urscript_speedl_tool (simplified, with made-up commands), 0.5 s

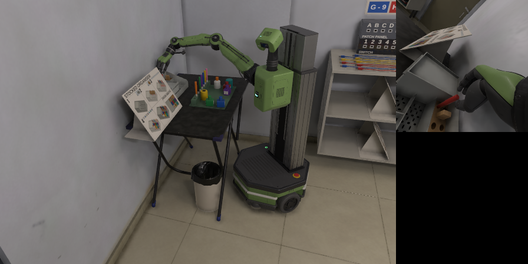R -296 767 2033, -33 94 -3, -52 -21 -83, 22, tips 15 28 125, 24 65 126, 7 66 125, -10 40 66. Base. Camera 1628, -3 53 85, 100 6 0

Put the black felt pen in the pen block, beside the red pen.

speedl(in_tool([0.077, 0.012, -0.063, -0.15, 0.04, -0.53]), a=5)
rq_move(196)
set_thumb([0.000, 0.000, 0.000])
set_index([0.000, 0.000, 0.000])
set_middle([0.000, 0.000, 0.000])
set_ring([0.000, -0.001, 0.002])
set_base([0.000, 0.000, 0.000])
